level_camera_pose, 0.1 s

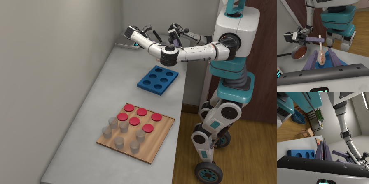R 254 910 1525, 1 11 -99, -48 -87 -10, 3. L 154 874 1489, 73 60 33, 33 12 -94, 48. Base. Camera 1091, 1 63 78, 100 -1 0
R564728631501511401452413490003 L538719622573560533533512406048 B500500500

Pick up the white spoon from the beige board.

R567725637490510401443418497000 L538719622573560533533512406066
